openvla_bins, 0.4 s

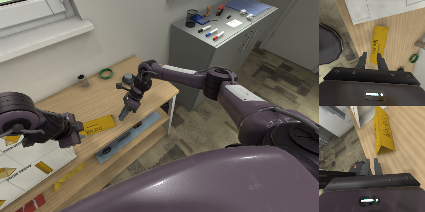R -191 56 666, -56 79 27, -35 -52 78, 12. L -326 108 543, -13 26 96, -36 -91 20, 30. Base. Camera 649, 0 -55 -83

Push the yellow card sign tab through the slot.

138 121 110 148 122 132 84 128 128 126 128 128 128 71 128 128 128
